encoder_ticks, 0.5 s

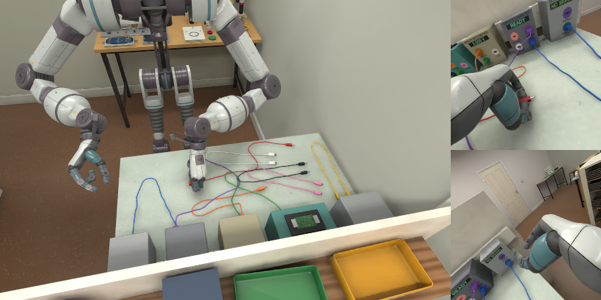R joints 8 50 -23 128 -19 -53 140, 608 -265 161, 74 51 -44, 57 -82 1, 12, tips 22 35 153, 23 80 155, 8 55 93. L joints 36 36 -54 117 8 -76 72, 565 59 -2, 1 -17 -98, -99 -14 1, 0, tips 24 -43 132, 27 -71 135, 9 -55 83. Torso joints 536. Base. Camera 1180 28 943, -63 17 -76, 21 98 4
2134,2615,1790,3508,1832,1447,3647,12,22,35,153,23,80,155,8,55,93,2455,2459,1432,3379,2141,1185,2871,0,24,-43,132,27,-71,135,9,-55,83,536,0,0,2048

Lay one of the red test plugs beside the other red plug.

2134,2614,1789,3508,1831,1446,3646,12,22,35,154,23,81,155,8,55,93,2479,2511,1442,3442,2214,1184,2824,0,24,-46,132,27,-68,134,9,-56,79,536,0,0,2048
